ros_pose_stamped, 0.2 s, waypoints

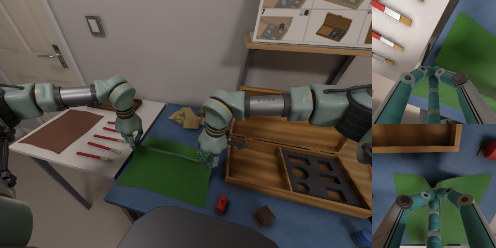R 450 29 69, 0 3 -100, -86 52 1, 0, tips 0 -6 146, 10 7 148, -5 3 147. L 457 336 70, 1 3 -100, 85 -52 -1, 0, tips 0 3 148, 5 -5 148, -11 -7 148. Base. Head 15 40. Camera 108 24 526, 74 20 -65, 26 -97 0
right_pose: {position: {x: 0.4502, y: 0.0294, z: 0.0691}, orientation: {x: -0.491, y: 0.871, z: 0.013, w: 0.009}}
right_gripper: {position: 0.0002}
right_thumb: {thumb_x: 0.0000, thumb_y: -0.0063, thumb_z: 0.1464}
right_index: {index_x: 0.0103, index_y: 0.0067, index_z: 0.1478}
right_middle: {middle_x: -0.0051, middle_y: 0.0029, middle_z: 0.1475}
left_pose: {position: {x: 0.4571, y: 0.3363, z: 0.0695}, orientation: {x: -0.872, y: -0.490, z: -0.010, w: 0.011}}
left_gripper: {position: 0.0000}
left_thumb: {thumb_x: 0.0000, thumb_y: 0.0035, thumb_z: 0.1478}
left_index: {index_x: 0.0051, index_y: -0.0052, index_z: 0.1483}
left_middle: {middle_x: -0.0106, middle_y: -0.0069, middle_z: 0.1476}
base: {forward: 0.0000, left: 0.0000, turn_left: 0.000}
head: {pan: 0.261, tilt: 0.697}

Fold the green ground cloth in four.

right_pose: {position: {x: 0.4839, y: 0.0285, z: 0.0948}, orientation: {x: -0.491, y: 0.871, z: 0.009, w: 0.007}}
right_gripper: {position: 0.0149}
right_thumb: {thumb_x: 0.0000, thumb_y: 0.0094, thumb_z: 0.1371}
right_index: {index_x: -0.0140, index_y: -0.0077, index_z: 0.1311}
right_middle: {middle_x: 0.0180, middle_y: -0.0102, middle_z: 0.1303}
left_pose: {position: {x: 0.4893, y: 0.3371, z: 0.0959}, orientation: {x: -0.870, y: -0.494, z: -0.008, w: 0.006}}
left_gripper: {position: 0.0181}
left_thumb: {thumb_x: 0.0000, thumb_y: -0.0162, thumb_z: 0.1353}
left_index: {index_x: -0.0179, index_y: 0.0108, index_z: 0.1297}
left_middle: {middle_x: 0.0128, middle_y: 0.0071, middle_z: 0.1320}
base: {forward: 0.0001, left: -0.0001, turn_left: 0.000}
